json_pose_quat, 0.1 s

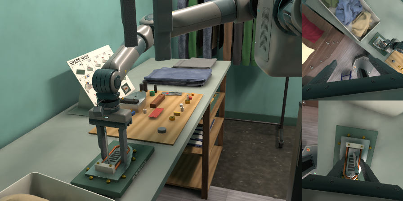R 605 166 51, 0 0 -100, 96 -27 0, 60. L 444 480 470, 0 0 -100, 50 -86 0, 128. Base. Camera 376 1002 565, 11 -93 -35, -99 -10 -4
{"right": {"position": [0.605, 0.166, 0.051], "rotation": [0.002, -0.797, -0.604, -0.002], "gripper": 0.060}, "left": {"position": [0.444, 0.480, 0.470], "rotation": [0.001, 0.966, 0.260, 0.000], "gripper": 0.128}, "base": [0.000, 0.000, 0.000]}

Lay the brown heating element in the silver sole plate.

{"right": {"position": [0.606, 0.163, 0.053], "rotation": [0.001, -0.797, -0.604, -0.001], "gripper": 0.051}}
